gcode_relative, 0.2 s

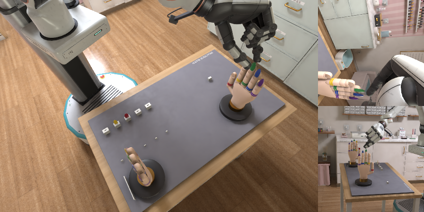R 840 177 1004, 70 -21 -68, 35 93 7, 4, tips 22 48 177, 22 84 178, 9 62 106, -14 57 94, -30 55 85. Base. Camera 884 -257 1373, -38 37 -85, 79 61 -8

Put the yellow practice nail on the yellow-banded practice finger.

G91 G1 X-8.8 Y-8.7 Z-2.2 A0.5 B1.6 C-2.2 S4.3
